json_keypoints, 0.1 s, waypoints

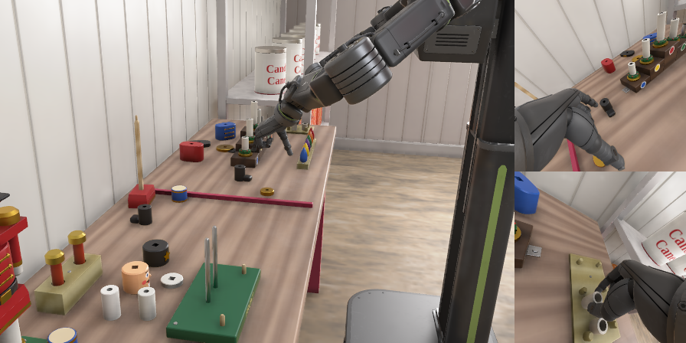R 466 -466 44, 0 0 -100, 76 -65 0, 9, tips 13 22 104, 13 51 106, 5 37 59, -8 34 53, -17 33 48. L 454 99 103, -6 -27 -96, -99 17 2, 61, tips 13 10 103, 12 -89 104, 5 -36 62, -8 -34 56, -18 -33 50. Base. Camera 249 1355 507, 18 -92 -34, -98 -19 1
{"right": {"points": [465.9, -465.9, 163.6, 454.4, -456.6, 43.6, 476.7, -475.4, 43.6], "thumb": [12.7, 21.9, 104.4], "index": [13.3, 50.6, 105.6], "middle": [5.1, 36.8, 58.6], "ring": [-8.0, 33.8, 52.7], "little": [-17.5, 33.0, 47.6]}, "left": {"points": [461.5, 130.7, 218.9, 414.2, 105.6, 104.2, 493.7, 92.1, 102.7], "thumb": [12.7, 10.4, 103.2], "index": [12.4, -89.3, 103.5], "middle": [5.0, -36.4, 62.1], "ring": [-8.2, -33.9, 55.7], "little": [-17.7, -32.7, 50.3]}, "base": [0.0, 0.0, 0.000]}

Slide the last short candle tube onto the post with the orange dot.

{"right": {"points": [465.0, -466.0, 189.5, 457.9, -459.7, 69.5, 473.3, -472.5, 69.6], "thumb": [13.5, 29.5, 102.8], "index": [14.3, 43.3, 103.8], "middle": [5.1, 36.8, 55.8], "ring": [-8.0, 33.7, 50.2], "little": [-17.7, 34.0, 44.8]}, "left": {"points": [461.2, 130.5, 219.4, 414.3, 105.5, 104.5, 494.0, 92.7, 103.1], "thumb": [12.8, 10.6, 103.6], "index": [12.5, -89.4, 103.5], "middle": [5.0, -36.7, 61.7], "ring": [-8.3, -33.0, 54.2], "little": [-18.0, -33.2, 49.6]}, "base": [-0.2, -0.8, 0.000]}
